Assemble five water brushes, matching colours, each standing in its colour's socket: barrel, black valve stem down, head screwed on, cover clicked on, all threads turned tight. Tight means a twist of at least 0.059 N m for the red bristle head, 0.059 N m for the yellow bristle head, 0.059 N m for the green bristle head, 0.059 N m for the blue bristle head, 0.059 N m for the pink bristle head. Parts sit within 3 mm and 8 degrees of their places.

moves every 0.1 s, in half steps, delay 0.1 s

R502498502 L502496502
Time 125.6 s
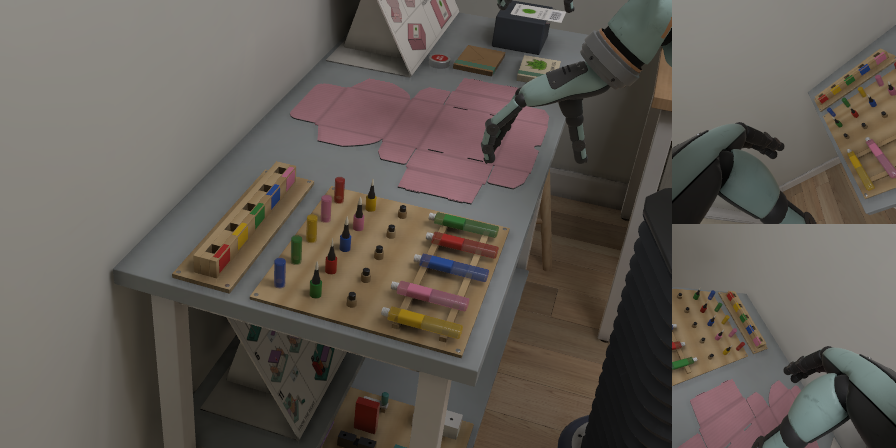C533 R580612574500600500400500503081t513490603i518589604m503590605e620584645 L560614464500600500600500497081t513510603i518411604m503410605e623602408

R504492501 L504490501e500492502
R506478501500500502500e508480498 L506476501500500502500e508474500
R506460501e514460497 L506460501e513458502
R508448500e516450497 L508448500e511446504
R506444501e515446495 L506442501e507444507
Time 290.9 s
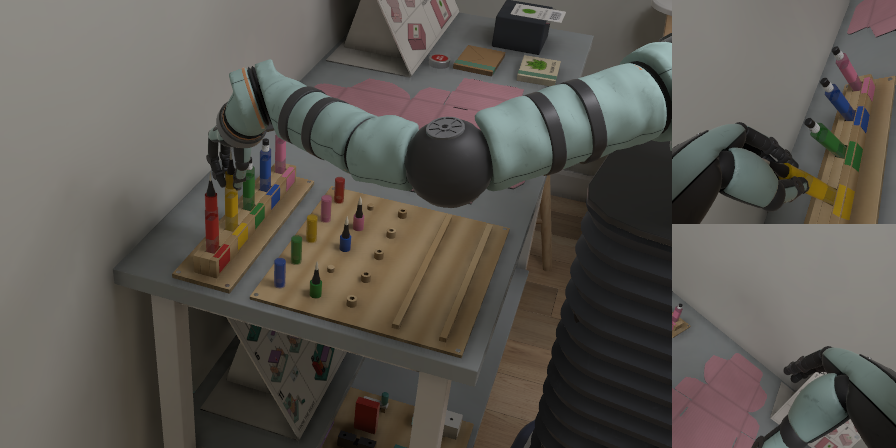C533 R574584604500600500413500549081t513490603i518589604m503590605e650553643 L470662519500600501560501420007t519469604i520446606m505454603e536610449

Lt494481492i498517494m500502499
Lt498485494i499514495
L505496503498496500500t504497499i499504499m501500500
L507496503498486500500t507507503i499496501m500499501
L507494503500464500500t506508502i500495501m500498500
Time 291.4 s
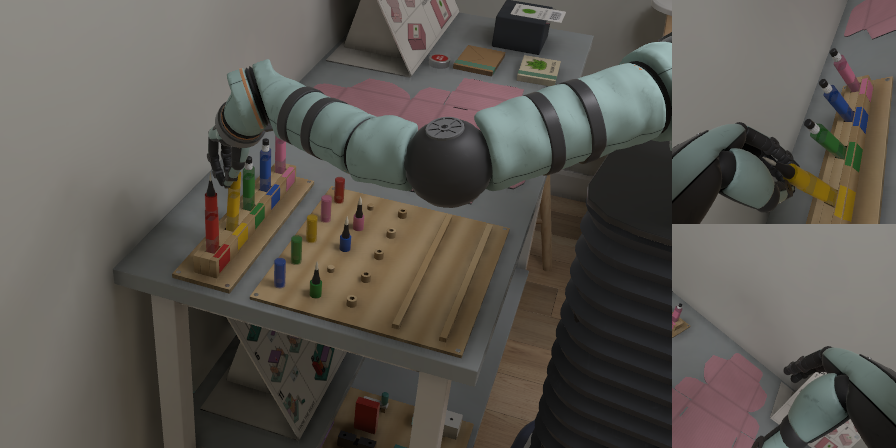C533 R574584604500600500413500549081t513490603i518589604m503590605e650553643 L470662520500600501561501420000t507463602i520450605m505454603e536610450

L507496503500442500500t506507502i500495500m500497500
L506496501500422500500t505505501i500496500m500497500
L504496501500404500500t505505500i499495500m500496500
L502496502498396500500t504504500i499497500
L500496500498402502500t501503500
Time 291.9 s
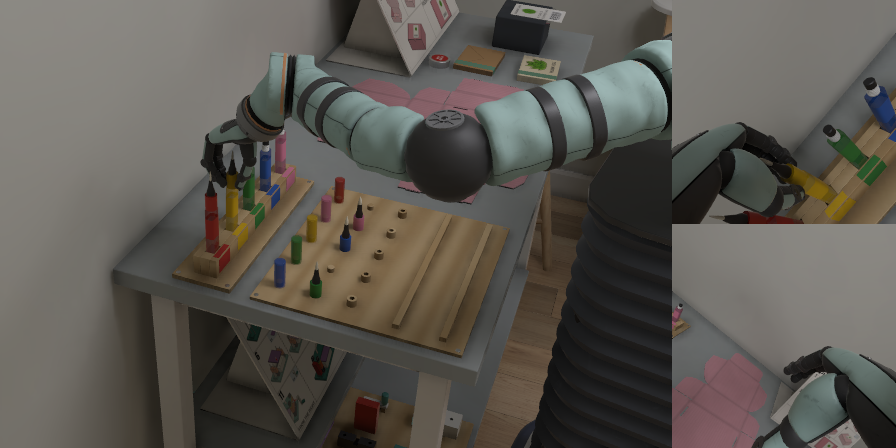C533 R574584604500600500413500549081t513490603i518589604m503590605e650553643 L471662520501600501595500468014t513473604i520443606m505450603e535609451

L500494500499438504500i500501500m500498501
Lt499501501m500497502
L502494498t499501501i501502500
Lm500498501
Lt499497500i501504500m500502501
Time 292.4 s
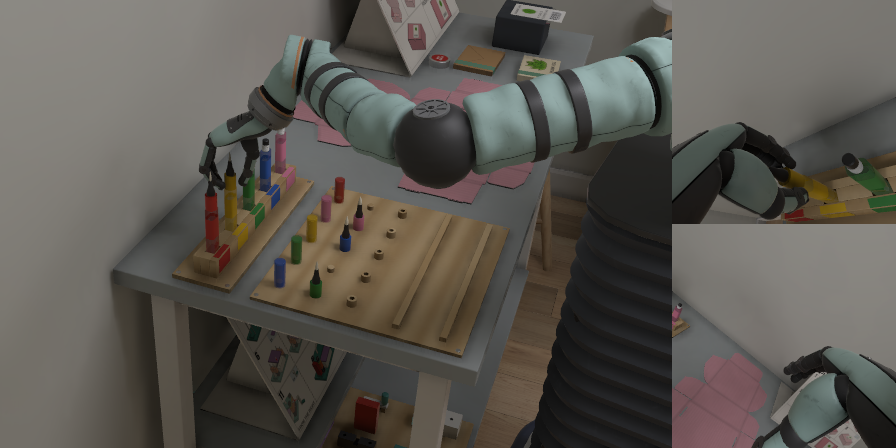C533 R574584604500600500413500549081t513490603i518589604m503590605e650553643 L471662520499600500599501514020t514477605i520443606m505446605e533610459

Lt499494499i500507499m500504500
L500498500t499494500i500507500m500505500
L500498500500502500500t500495500i500506500m500506500
L502496498500506500500t500499500i500501500m500501500
L502496498500508500500t501490497i499504498m500503498
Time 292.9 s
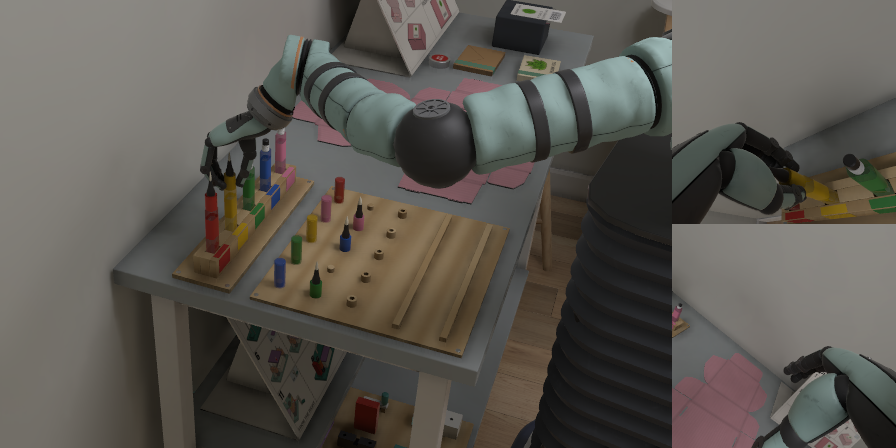C533 R574584604500600500413500549081t513490603i518589604m503590605e650553643 L470662520499600500599501513012t513473605i520449606m505449606e533610459

L502498500500514500500t502481492i498508496m500507495
L502498500500528500500t503477490i498511496m499510495
L502496500500542500500t502479491i498511496
L502496500500556500500
L502496500500566500500i498512495
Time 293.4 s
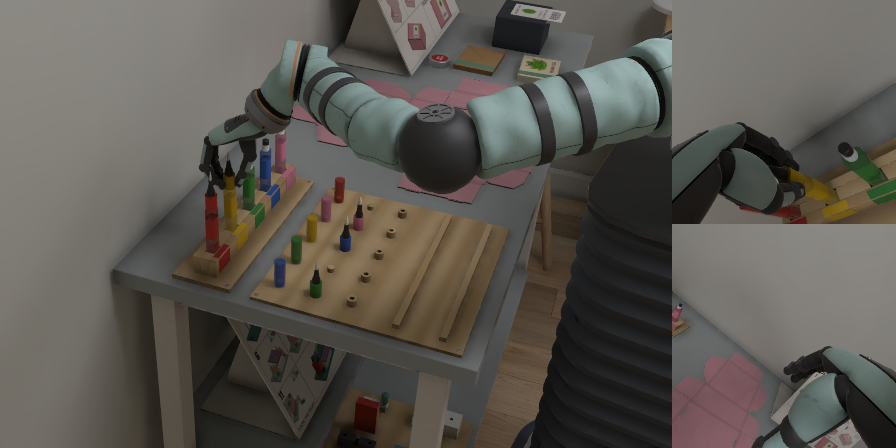C533 R574584604500600500413500549081t513490603i518589604m503590605e650553643 L470662520500600500599500486008t514470604i520449605m504450605e535610453

L502496502502572500500
L502496502502572500500
L502494502500572500500t496480492m501507497
L502494502500568500500
L503494504502544500500t494481491i497513495m501504498
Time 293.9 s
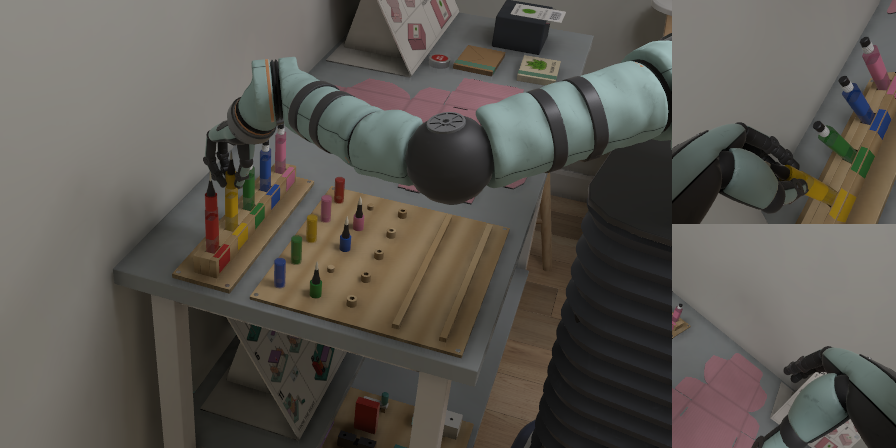C533 R574584604500600500413500549081t513490603i518589604m503590605e650553643 L470662520500600500569500428007t519470604i521448605m504454604e536609450

hold
Lt491481491i497514495m500501499
hold
Lt493486494i498511496
Lt497495499i499504499m501500500
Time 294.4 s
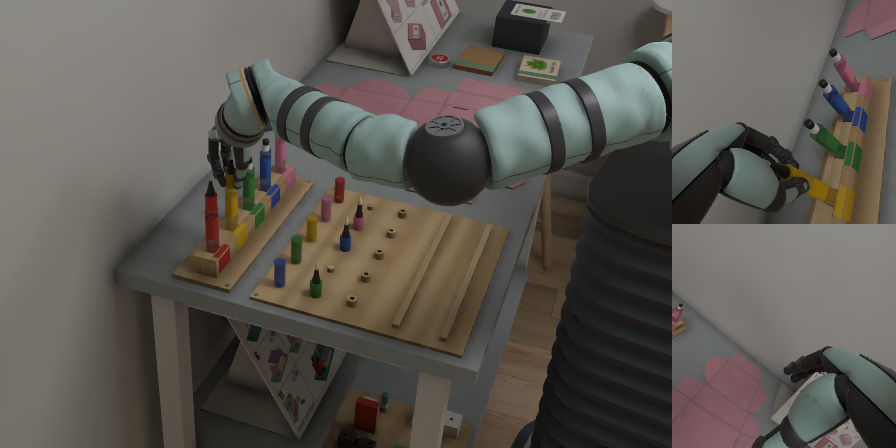C533 R574584604500600500413500549081t513490603i518589604m503590605e650553643 L470662520500600501560501420006t520470603i521448605m504455604e536610450

L505496503t500501500i500499500
Lt500502500i500499500m500499500
L507494503t499502500i500498500m500497500
Lt499502500i500498500m500496500
L505490503t498505500i499495500m500491501
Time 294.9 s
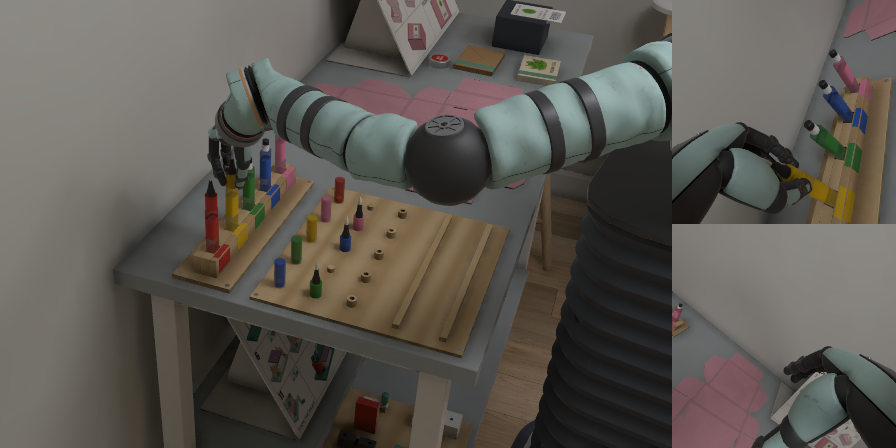C533 R574584604500600500413500549081t513490603i518589604m503590605e650553643 L470662520500600501559501420011t521473604i521445606m505454603e536610450

L504466501t494512500i499491499m500483501
L508440498t493511500i499494499m500484501
L524430487498504500500t495506501i499497500m501492501e503458473
L547438472498508500500
L574476454500510500500t499500500
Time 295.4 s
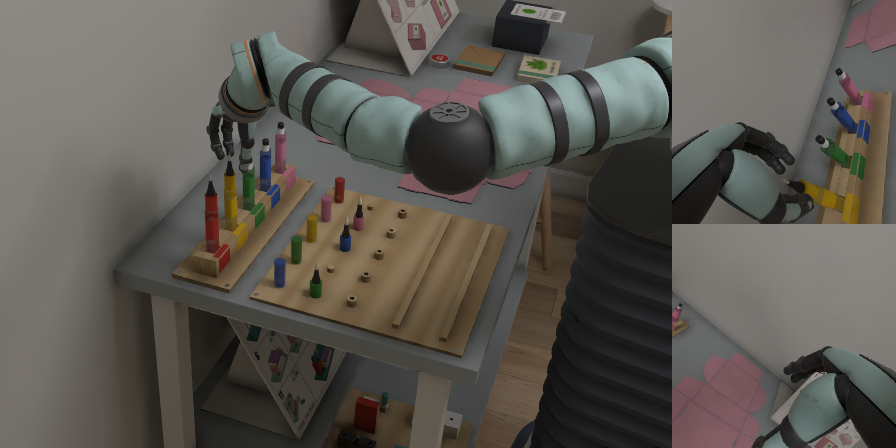C533 R574584604500600500413500549081t513490603i518589604m503590605e650553643 L474650519500600500558500418035t514484604i520437605m505437605e537602443

L594516440500512500500m500501500
L594542430500514500500t499500500
L585556426500516498500
L571568426500516498500
L556576434500514498500
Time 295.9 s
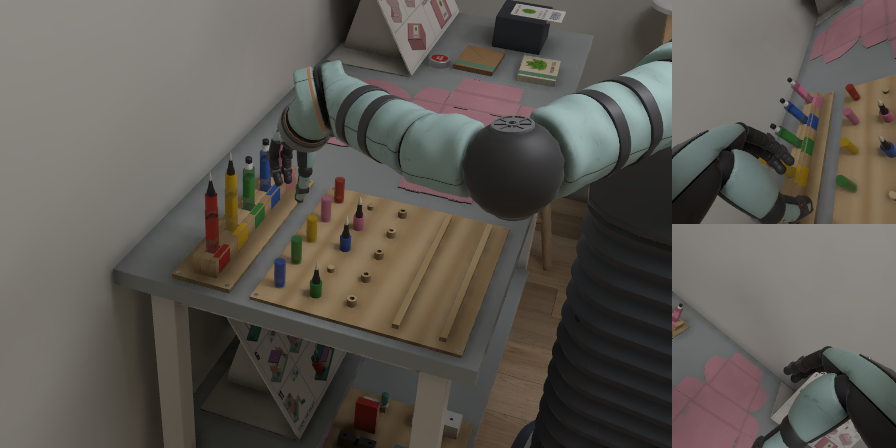C533 R574584604500600500413500549081t513490603i518589604m503590605e650553643 L496658501499600500547501412034t513484605i520438605m506437605e551597422

L536570456
L518556480498504498500
L507532493
hold
hold
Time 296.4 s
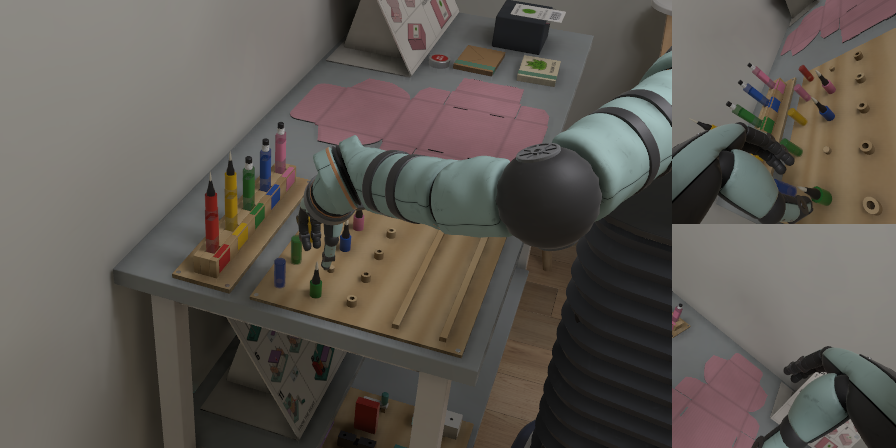C533 R574584604500600500413500549081t513490603i518589604m503590605e650553643 L502673493500600500542500409034t513484605i520438605m506438605e554601419

L504496501
hold
hold
hold
hold
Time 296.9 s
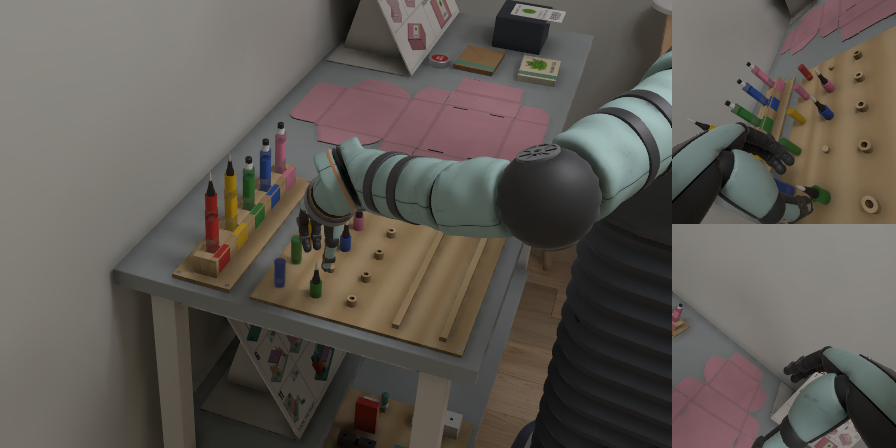C533 R574584604500600500413500549081t513490603i518589604m503590605e650553643 L503673493500600499542500409034t513484605i520438605m506438605e554601419

hold
hold
hold
L502514500t500497500i500503500m500503500
L500532498500498500500t500495500i500505500m500505500
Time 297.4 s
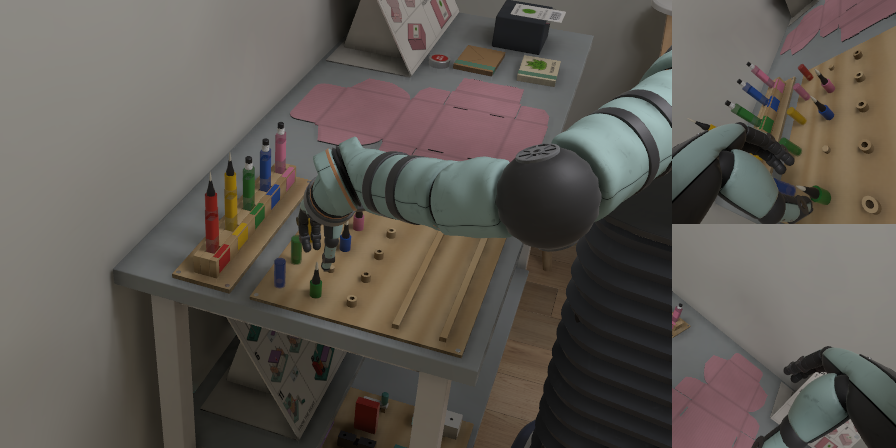C533 R574584604500600500413500549081t513490603i518589604m503590605e650553643 L503673493500600499542500409034t513484605i520438605m506438605e553602419

L500538498t500495500i500505500m500505500
L502538498t500495500i500505500m500505500
L502534498502500500500t500495500i500505500m500505500
L502528498t500495500i500505500m500505500
L502516498t500496500i500505500m500505500
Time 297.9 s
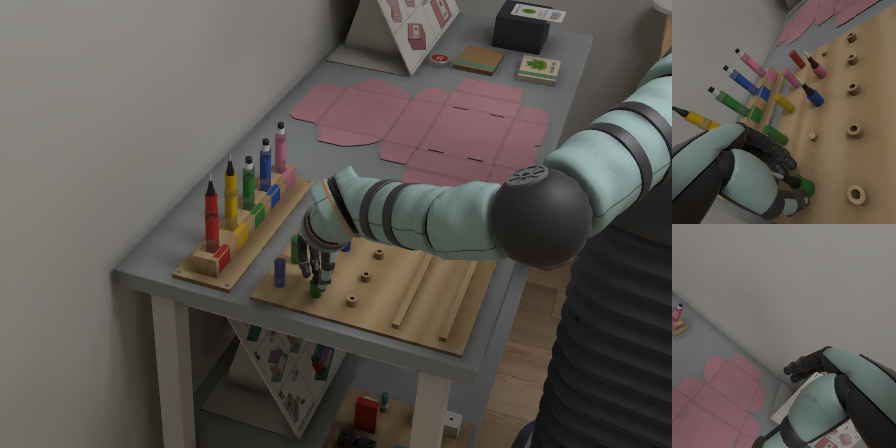C533 R574584604500600500413500549081t513490603i518589604m503590605e650553643 L502684493501600500543500410019t513477605i520446605m505446605e554609421

Lt500495500i500505500m500505500
Lt499495500i500506500m500505500
Lt500499500i500501500m500501500
Lt500494498i500502499m500502499
Lt501492497i499503498m500503498
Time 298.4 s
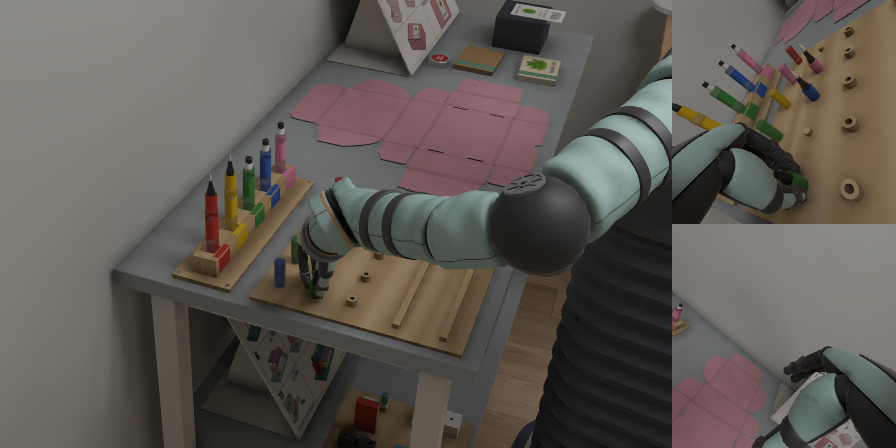C533 R574584604500600500413500549081t513490603i518589604m503590605e650553643 L502685492500600500543500410012t513474605i520450606m506450606e554610421

hold
Lt501492498i499505499m499505498
L502496502
L502492502
L502472502
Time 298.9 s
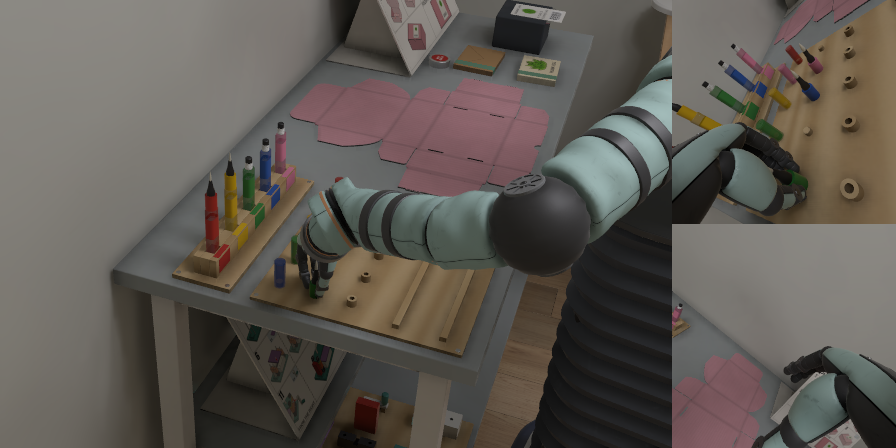C533 R574584604500600500413500549081t513490603i518589604m503590605e650553643 L502685493500600500543500410010t513473605i520450606m505451605e554610421

L501450504500496500500
L500436518500482500500
L496430540500468500500
L490434563498450500500
L486438580500434500500
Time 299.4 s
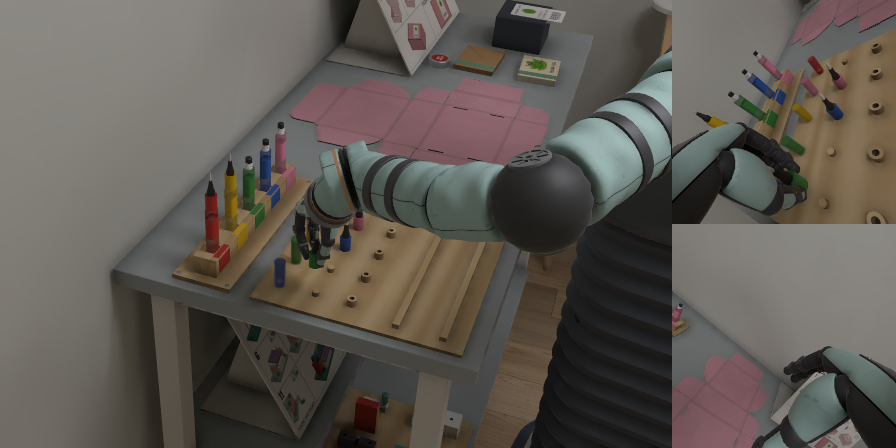C533 R574584604500600500413500549081t513490603i518589604m503590605e650553643 L501673497500600500554500416010t513473605i520450606m505451605e552602421

L481440586502426500500
L476442584500426500500
L468448576500430502500
L461458567500434502500
L451466559500438500500
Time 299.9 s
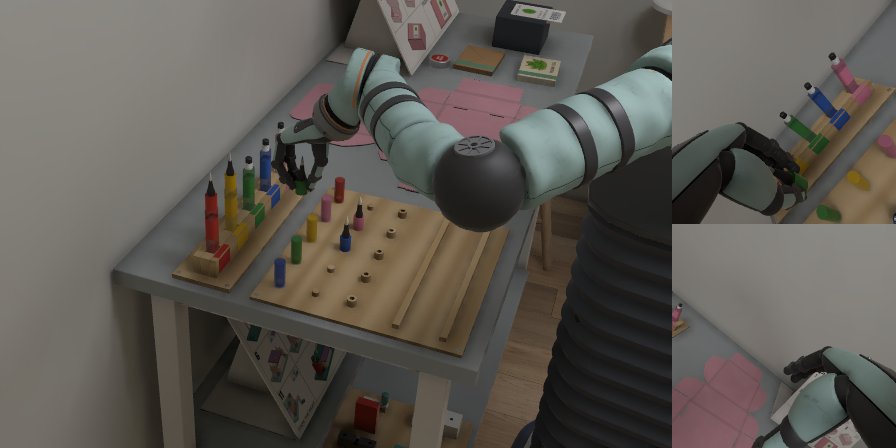C533 R574584604500600500413500549081t513490603i518589604m503590605e650553643 L494658518500600500594500466010t513473605i520450606m505451605e540609439

L446474554500442500500
L448486545500454500500
L454498534500470500500
L462506522500484500500t500491498i499505498m500503499
L470510512500492500500
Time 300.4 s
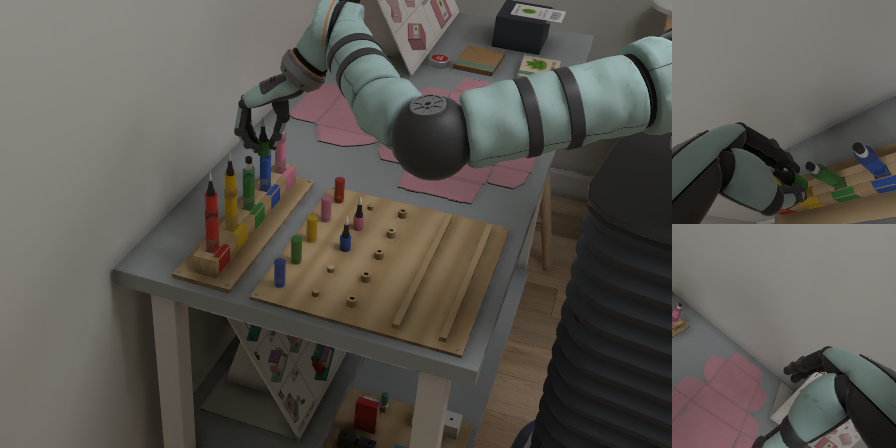C533 R574584604500600500413500549081t513490603i518589604m503590605e650553643 L480653532500600500599500511010t513473605i520450606m505451605e532611465

L485508505
hold
hold
hold
hold
L502508500
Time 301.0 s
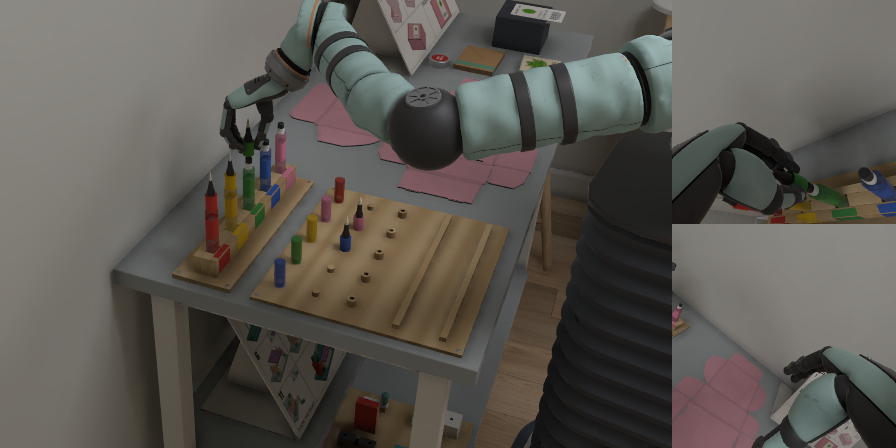C533 R574584604500600500413500549081t513490603i518589604m503590605e650553643 L475654534500600500599500515010t513473605i520451605m505450605e532612470

L500518500
L500520500
L502518500
L504510499
hold
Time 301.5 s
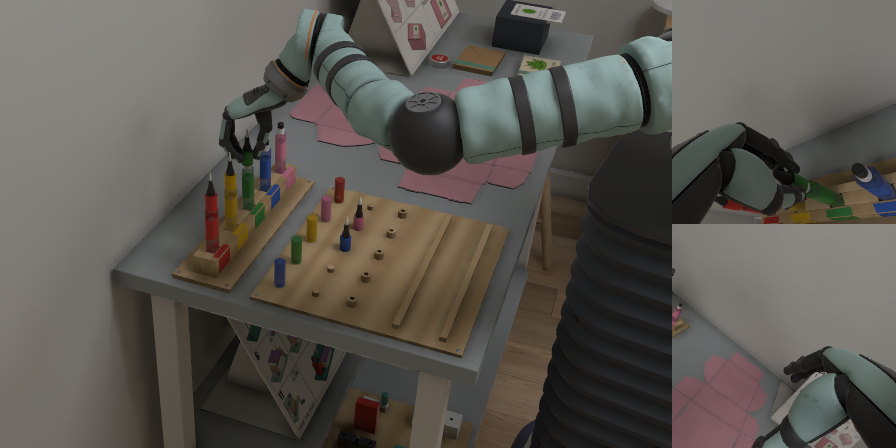C533 R574584604500600500413500549081t513490603i518589604m503590605e650553643 L475659534500600500599500515010t512473605i520451605m505450605e533614470

hold
hold
L502500498500532502500t502489497i499505498m500504498
L502500498502566502500t502486496i499507498m500506498e502490449
L501500496502586500500m500506498
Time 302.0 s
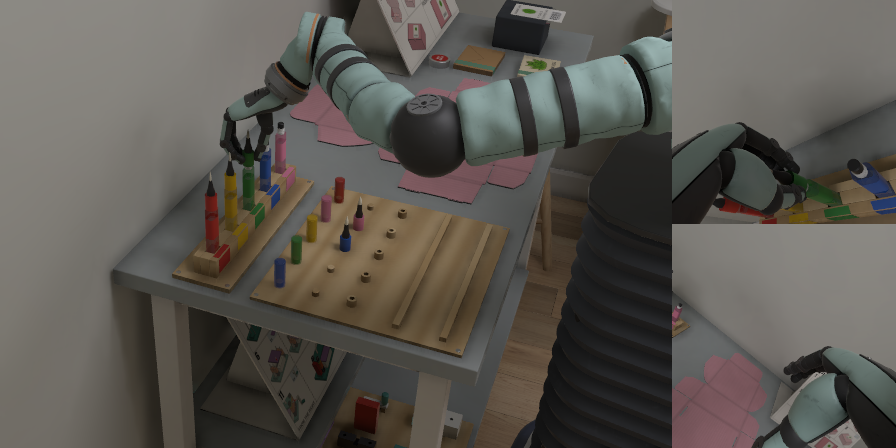C533 R574584605500600500413500549081t513490603i518589604m503590605e650553643 L475659534499600500600501498010t513473605i520451605m505451605e533613465

L503500495500588500500
L502498498500558502500t501486495i498508497
hold
hold
hold
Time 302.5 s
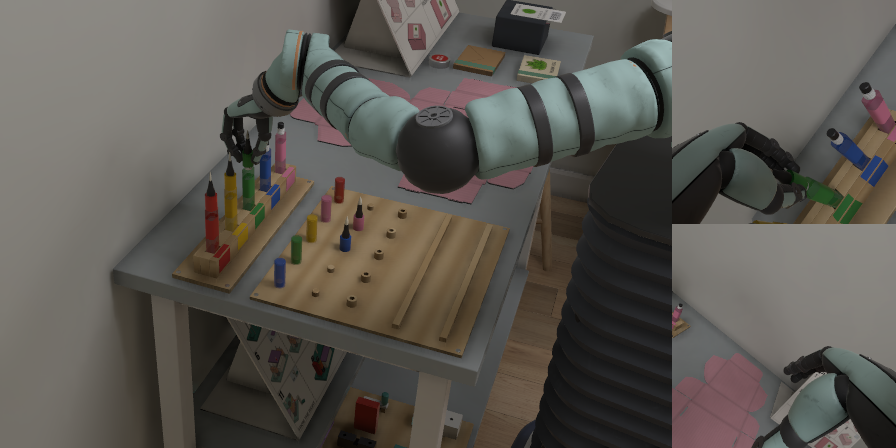C533 R574584604500600500413500549081t513490603i518589604m503590605e650553643 L475659534499600500587501451009t513473605i520451606m505451605e534612458

Lt501488496i499507498m500505498
Lt500494499i499503499m500502499
Lt500501500i500499500m500499500
hold
Lt500501500i500498500m500498500
Lt500502500i500498500m500498500
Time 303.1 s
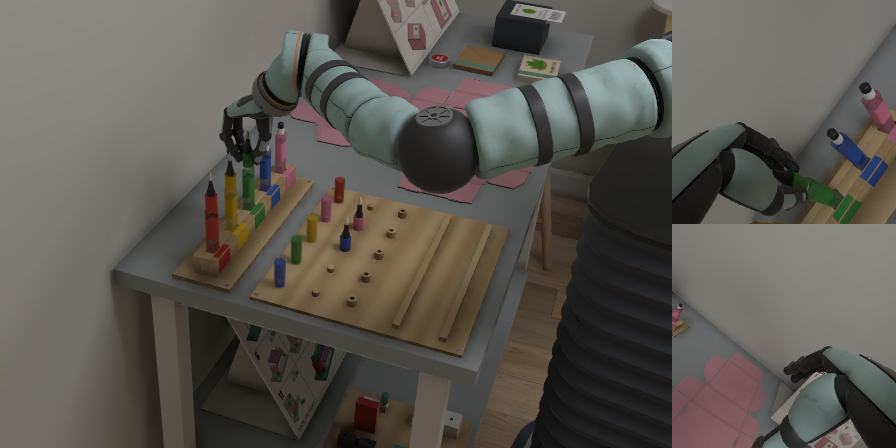C533 R574584604500600500413500549081t513490603i518589604m503590605e650553643 L475659534499600500587501451013t513475605i520449606m505450606e534612458

Lt500504500i500496500m500496500
Li500495500m500495500
Lt500502500
Li500498500
Lt500499500
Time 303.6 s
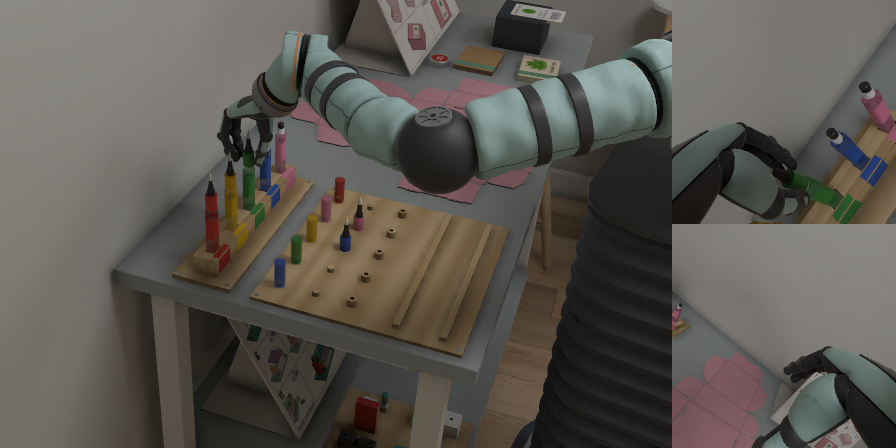C533 R574584604500600500413500549081t513490603i518589604m503590605e650553643 L475660534499600500587501451022t513478605i520444606m505445605e534612458

L495498503
L486498509500498498500
L477498497
L473496477500496500500
L496496460t499496499
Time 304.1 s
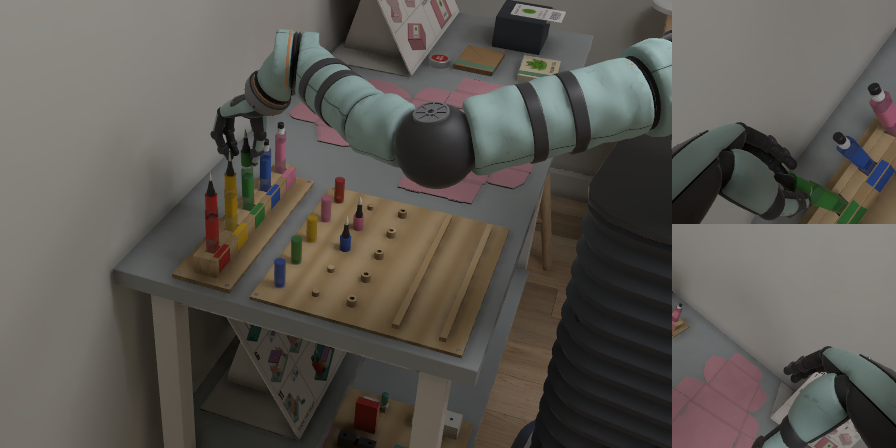C533 R574584604500600500413500549081t513490603i518589604m503590605e650553643 L472660534500600500587500452025t514481605i520443606m505444606e533612461

L535498452500496502500
L547498480
L534498528500496500500
L530498555
L533496563500498498500
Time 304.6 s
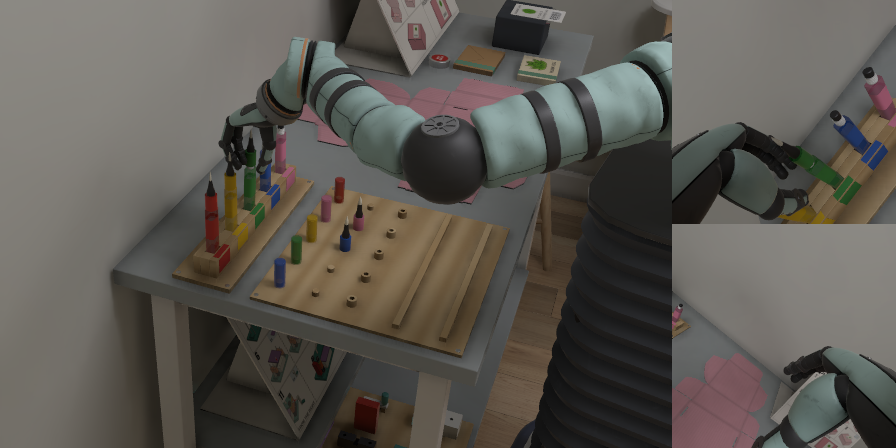C533 R574584604500600500413500549081t513490603i518589604m503590605e650553643 L477660531499600500590501456022t513477605i519441606m505444606e534612456

L508498551500498500500i501506499
L464496536500498500500
L455494501500496500500i500501500
L475496466
L482498451500496502500
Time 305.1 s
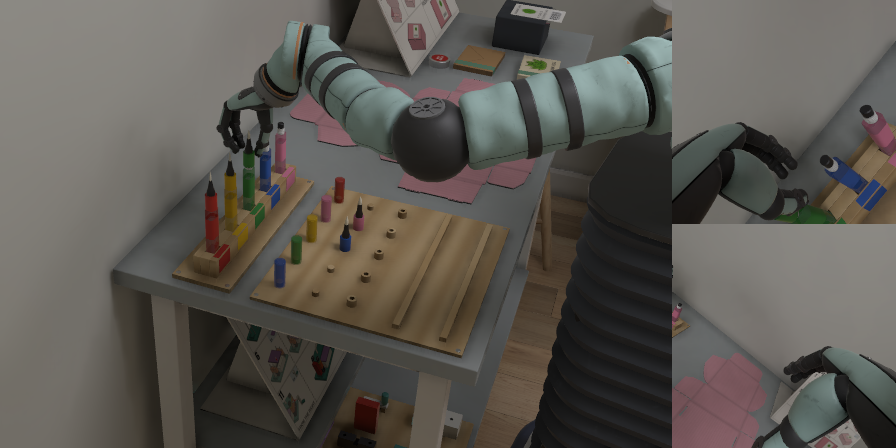C533 R574584605500600500413500549081t513490603i518589604m503590605e650553643 L473660539500600500591500458021t513477605i520444606m505443606e533613463

L476498452
L498498449500496500500t492500500
L534500446
L544500483500498500500
L531498531500496500500
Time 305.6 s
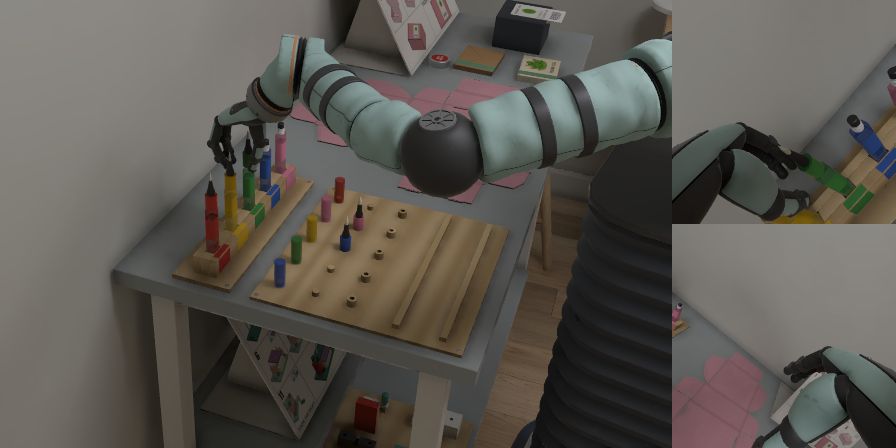C533 R574584604500600500413500549081t513490603i518589604m503590605e650553643 L475660527500600501592501461022t512478605i520444606m505444606e535612453

L526496558t500499500e489502545
L532496565500498500500
L507496554500498500500t501500500
L462496532500498500500
L454496497500498500500
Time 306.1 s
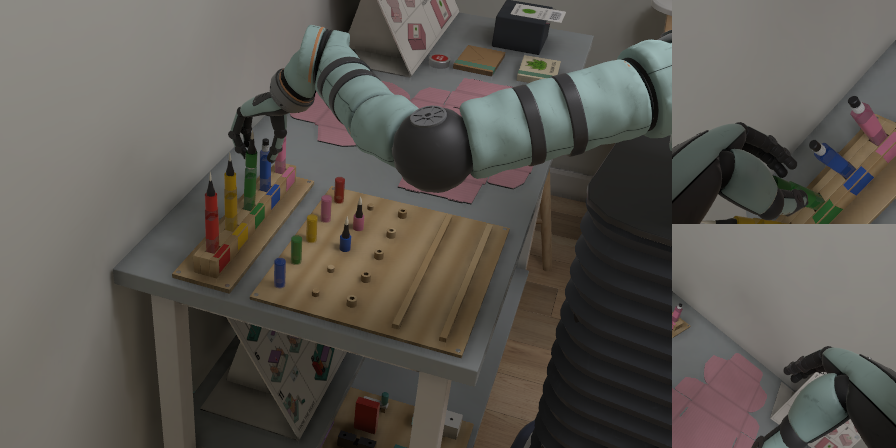C533 R574584605500600500413500549081t513490603i518589604m503590605e650553643 L477660540500600500593500464022t512477605i520444606m505443606e533613465

L476496464500496500500
L483496448
L482498451500496500500
L504500450t492499500
L538498454500498502500t492493499
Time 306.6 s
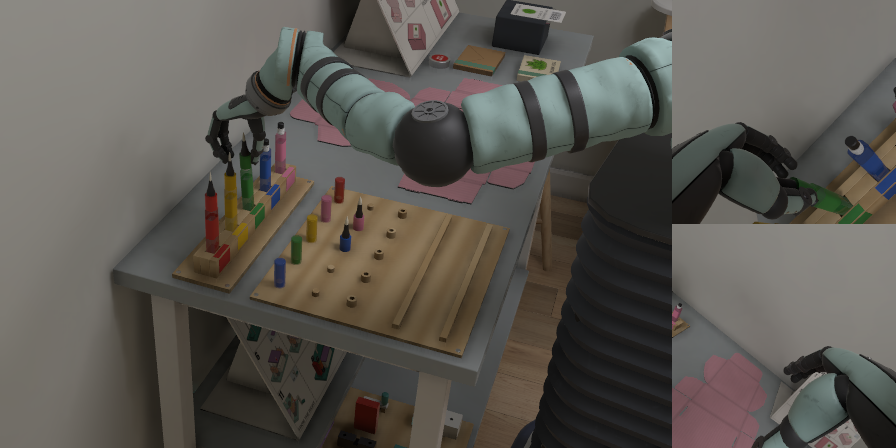C533 R575584605500600500413500549081t513490603i518589604m503590605e650553643 L471660531500600500594500467026t516482605i520444606m505444606e534612458

L545498489500496500500t497497499
L529498535t500499500
L522496561500498500500t501500500
L526496566502498500500
L501498553500498500500t501500500
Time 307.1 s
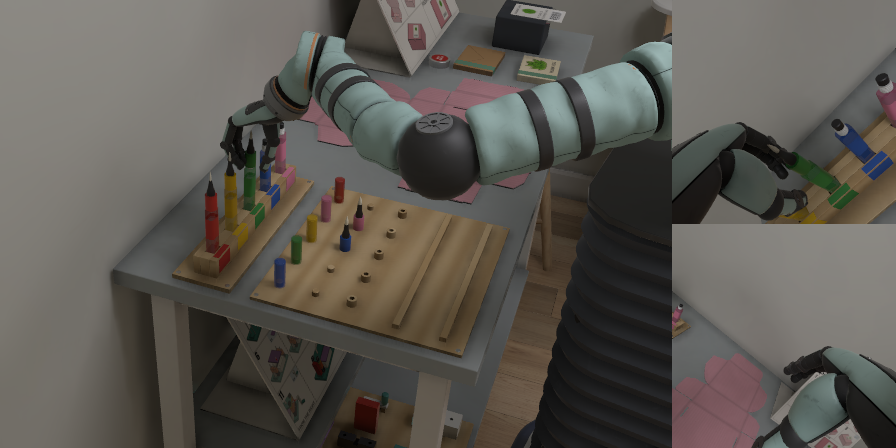C533 R574584603500600500413500549081t513490603i518589604m503590605e650553643 L478660533500600501595501469023t512477605i519440606m505444606e534613459

L461496528500498500500
L456496493500496500500
L478498464
L488498449500496502500
L485496448
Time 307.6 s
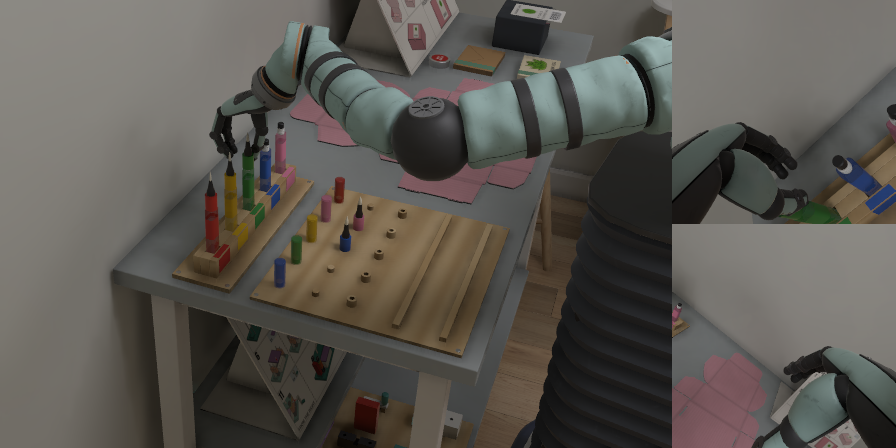C533 R574584605500600500413500549081t513490603i518589604m503590605e650553643 L472660536500600501596500472021t516477605i520444606m505443606e533613464

L506498448500496500500t492500500e504490458
L540498453500496500500t490495499
L545500491t496497499
L526498536500498500500t500499500
L517496562500496500500
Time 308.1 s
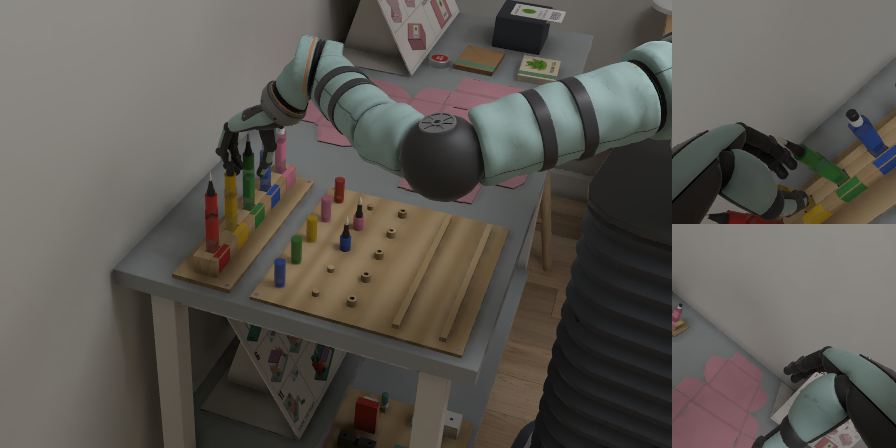C533 R574584604500600500413500549081t513490603i518589604m503590605e650553643 L478661529499600501597501475022t512478604i520444606m505444606e534613457

L522496569t501500500
L498496551500498500500
L458496523500498500500
L455496489500496500500
L482496461
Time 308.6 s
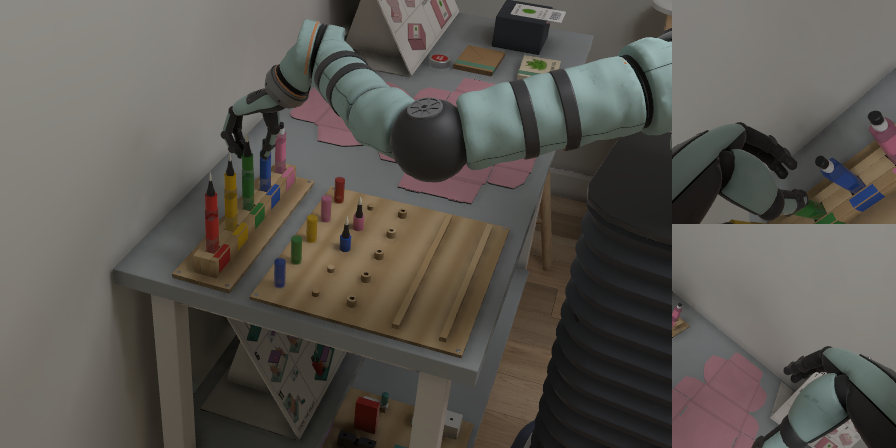C533 R574584605500600500413500549081t513490603i518589604m503590605e650553643 L473661540500600500598500478022t513478605i520444606m505443606e533613468

L492496449500496502500
L487498447
L510500449498496500500t492499500
L545498458t490493499
L546498495500498500500t497497500
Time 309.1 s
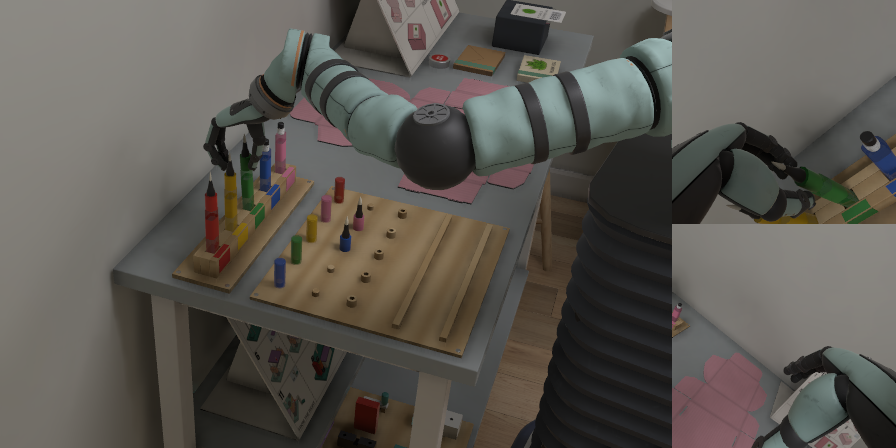C533 R574584605500600500413500549081t513490603i518589604m503590605e650553643 L474661528499600500598501482023t513479605i520444606m505444606e535613457

L522498536500496500500t500499500
L513498563500496498500t501500500
L518496568e491502559
L494496550500498500500e494496552
L455496521
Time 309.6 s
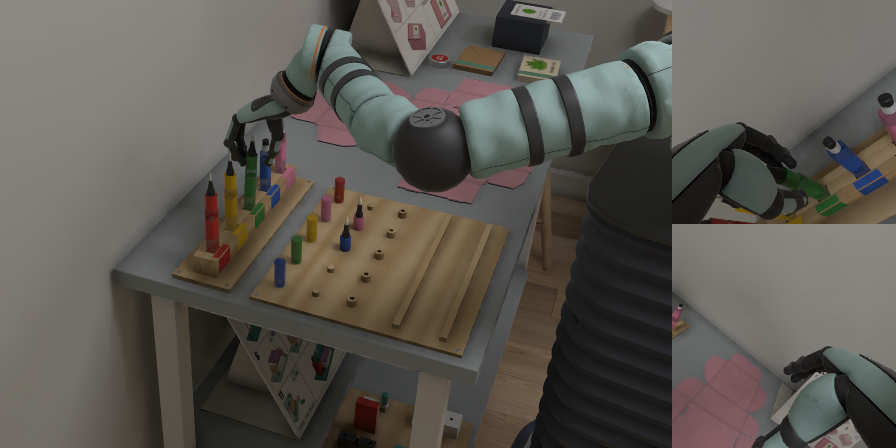C533 R574584604500600500413500549081t513490603i518589604m503590605e650553643 L479661539500600500599500485022t512477605i520443606m505442606e533614468

L456496486500496502500
L483498458
L495498446500498500500
L491496447500496500500
L512498451t492499500
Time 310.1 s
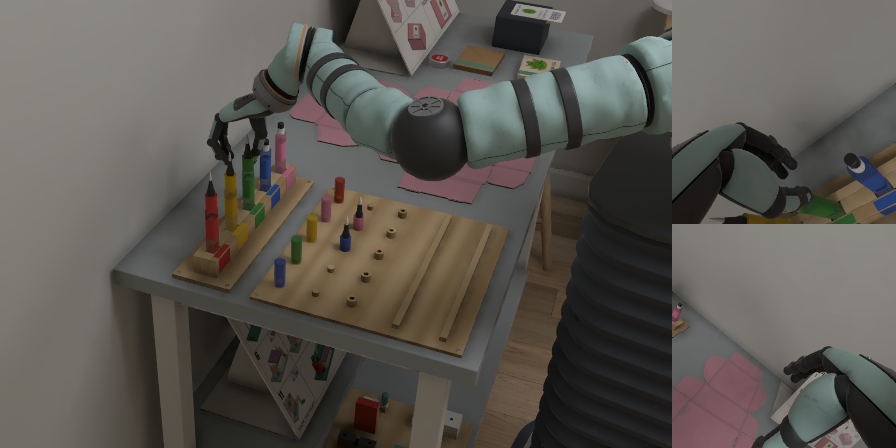C533 R574584605500600500413500549081t513490603i518589604m503590605e650553643 L472661534500600501599500487023t523479605i520444606m505444606e533613464

L546500456500496500500t488498500
L547498490t489497499
L519496535500498500500t497499500
L506498562498496500500t500499500
L510498569t501500500
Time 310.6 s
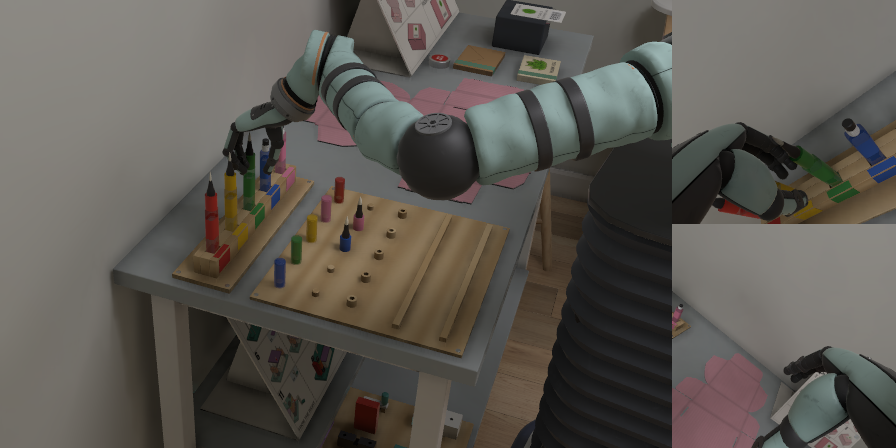C533 R574584603500600500413500549081t513490603i518589604m503590605e650553643 L478661532499600500600501492021t511478605i519444606m505444606e534614464

L490496553500498500500i501502499
L455494517
L460494482502492500500
L489496455502482500500
L512500461500474502500e500498482
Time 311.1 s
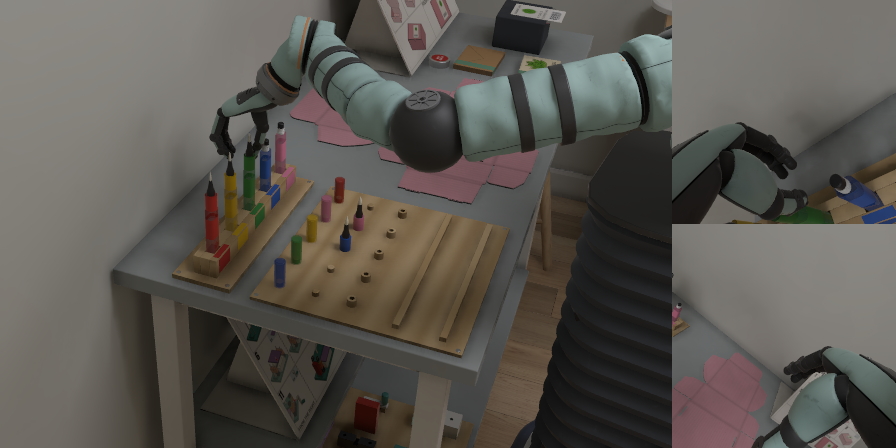C533 R574584605500600500413500549081t513490603i518589604m503590605e650553643 L472661538500600500600500497021t512477605i520444605m505443606e533614470

L523502483500472502500
L519502494500480500500
Lt497501500
L504496501498498500500
hold
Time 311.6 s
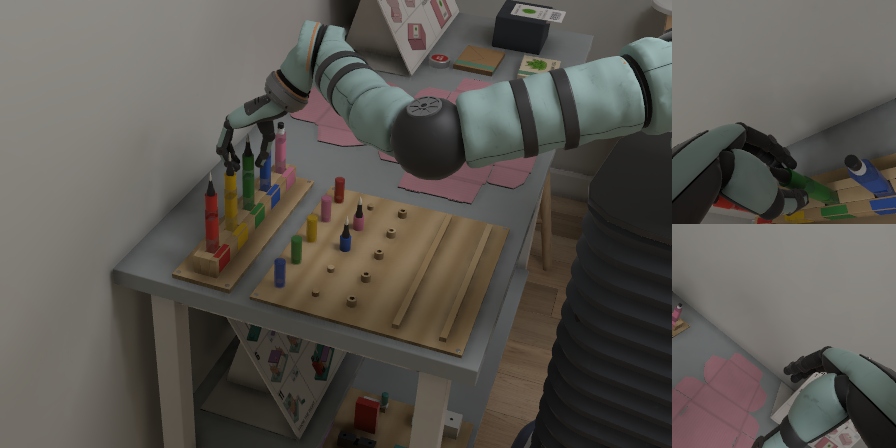C533 R574584604500600500413500549081t513490603i518589604m503590605e650553643 L475662534499600500599501514021t512478605i520444605m505444606e533614470

hold
hold
hold
hold
L504498499
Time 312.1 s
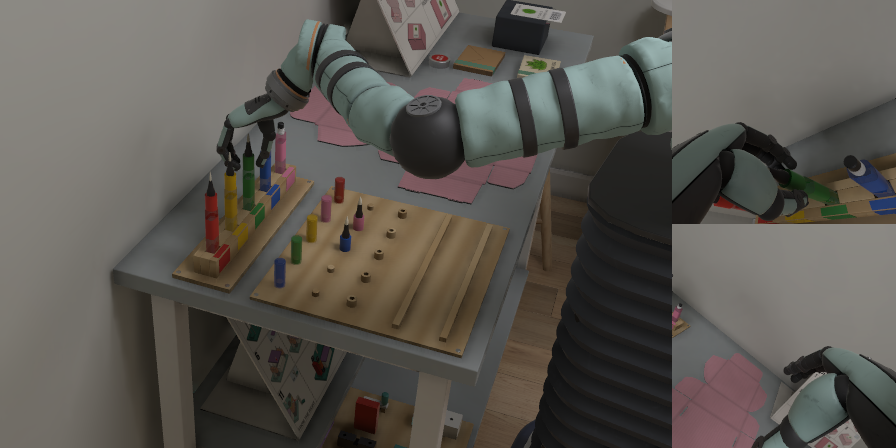C533 R574584604500600500413500549081t513490603i518589604m503590605e650553643 L475662534499600500599501514022t512478605i520444605m505444606e533614470

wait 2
Lt500498500m500502500
L502496498502502500500t500495500i500504500m500506500
L502496498502504500500t500495500
L502498500500504500500t500495500i500504500m500506500
L502498500500508500500t500495500i500504500m500506500
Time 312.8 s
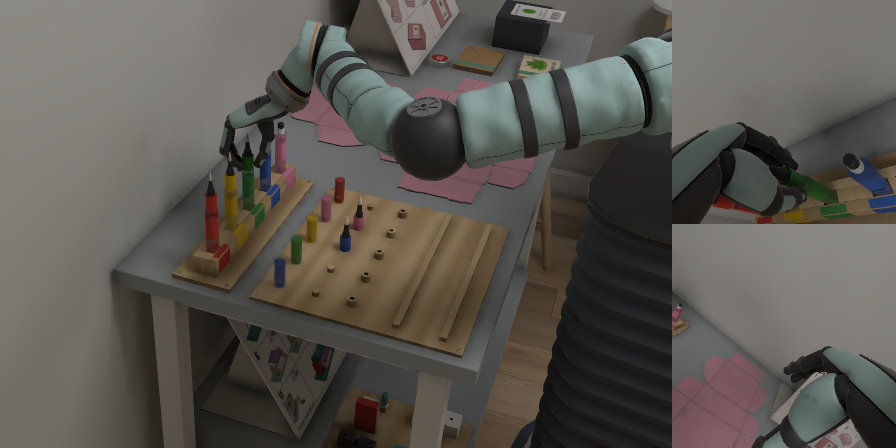C533 R574584604500600500413500549081t513490603i518589604m503590605e650553643 L475662534499600500599501512013t512474605i520447605m505449606e533615469

L502496498500514500500t500500499i500503500m500501499
L502496498500526500500t501491497i499503499m500504498
L502498498500542500500t502482493i498506497m500507496
L502496500500556500500t503476490i498510496m499510495
L502496498500566500500t502478491
